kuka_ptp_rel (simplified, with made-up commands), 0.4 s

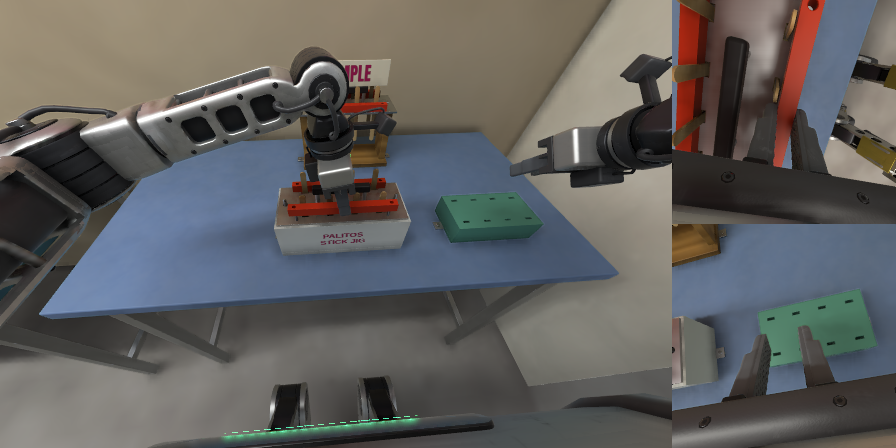R joints 102 95 -93 133 -110 66 42, 416 -361 207, 65 0 -76, 0 -100 0, 28. L joints 83 13 -78 93 -94 91 -11, 415 -41 142, 0 -17 -98, -100 0 0, 15. Torso joints 374. Base. Head -4 50. Camera 117 -5 442, 64 -4 -76, -7 -100 0

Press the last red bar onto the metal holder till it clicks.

L: PTP_REL {A1 -0.53, A2 0.08, A3 -0.47, A4 -0.10, A5 -0.75, A6 -0.64, A7 -0.28}
L: GRIP(0.0)
